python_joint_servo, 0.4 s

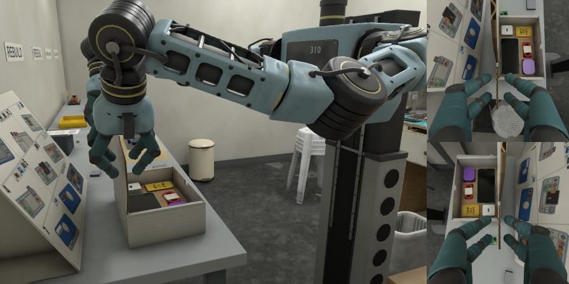R joints 79 24 -60 57 92 -91 31, 608 -109 997, 0 47 -88, 100 0 0, 20, tips 19 -18 131, 19 18 131, -19 18 131, -19 -17 131. L joints 73 25 -44 55 81 -100 24, 610 166 999, 0 -47 -88, -100 0 0, 20, tips 19 18 131, 19 -18 131, -19 -18 131, -19 18 131. Torso joints 675. Base. Camera 669 689 1166, -37 -89 -26, -92 38 0
right.servo_j([1.378, 0.416, -1.048, 0.987, 1.599, -1.589, 0.537])
right.gripper.move(0.020)
right.move_thumb(0.019, -0.018, 0.131)
right.move_index(0.019, 0.018, 0.131)
right.move_middle(-0.019, 0.018, 0.131)
right.move_ring(-0.019, -0.017, 0.131)
left.servo_j([1.276, 0.439, -0.775, 0.967, 1.409, -1.739, 0.421])
left.gripper.move(0.020)
left.move_thumb(0.019, 0.018, 0.131)
left.move_index(0.019, -0.018, 0.131)
left.move_middle(-0.019, -0.018, 0.131)
left.move_ring(-0.019, 0.018, 0.131)
torso.move(0.675)
base.move(0.000, 0.000, 0.000)

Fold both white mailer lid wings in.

right.servo_j([1.378, 0.416, -1.048, 0.988, 1.599, -1.590, 0.538])
right.gripper.move(0.010)
right.move_thumb(0.019, -0.013, 0.131)
right.move_index(0.019, 0.013, 0.131)
right.move_middle(-0.019, 0.013, 0.131)
right.move_ring(-0.019, -0.013, 0.131)
left.gripper.move(0.011)
left.move_thumb(0.019, 0.013, 0.131)
left.move_index(0.019, -0.013, 0.131)
left.move_middle(-0.019, -0.014, 0.131)
left.move_ring(-0.019, 0.014, 0.131)
